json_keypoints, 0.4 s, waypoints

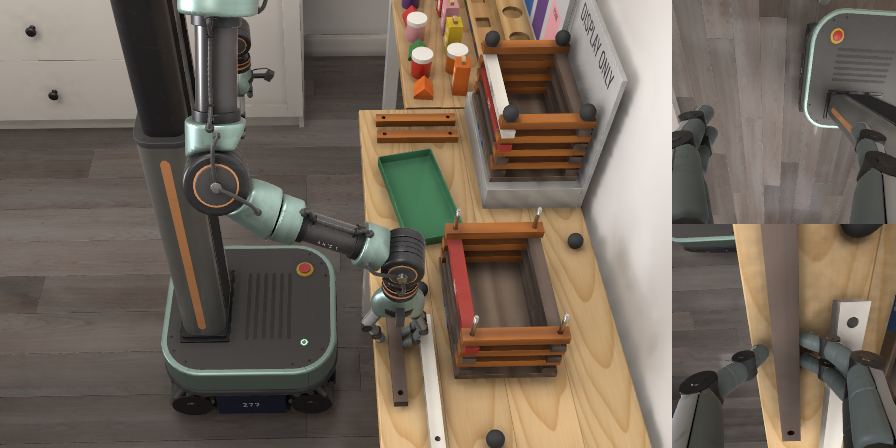R 323 -451 818, 0 0 -100, 100 1 0, 29, tips 0 -23 145, 12 22 147, -12 22 147. L 0 300 677, 0 0 -100, 0 -100 0, 126, tips 0 75 145, 12 -74 147, -12 -74 147. Base. Camera 197 -1204 2044, 2 64 -77, 100 -2 1
{"right": {"points": [322.9, -450.7, 938.1, 298.6, -451.1, 818.1, 347.1, -450.5, 818.1], "thumb": [0.0, -23.5, 145.2], "index": [11.5, 22.0, 146.6], "middle": [-11.5, 22.4, 146.6]}, "left": {"points": [-0.1, 300.0, 797.3, -0.2, 227.1, 677.2, -0.2, 373.2, 677.4], "thumb": [0.0, 75.1, 145.4], "index": [11.5, -74.1, 146.5], "middle": [-11.5, -74.1, 146.5]}, "base": [0.0, 0.0, 0.000]}

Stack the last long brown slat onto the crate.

{"right": {"points": [322.8, -450.7, 938.2, 302.7, -451.1, 818.2, 342.9, -450.5, 818.2], "thumb": [0.0, -21.7, 145.3], "index": [11.5, 17.8, 146.7], "middle": [-11.5, 17.1, 146.7]}, "left": {"points": [-0.1, 300.0, 797.3, -0.4, 227.1, 677.2, -0.4, 373.2, 677.4]}, "base": [-0.1, 0.1, 0.000]}
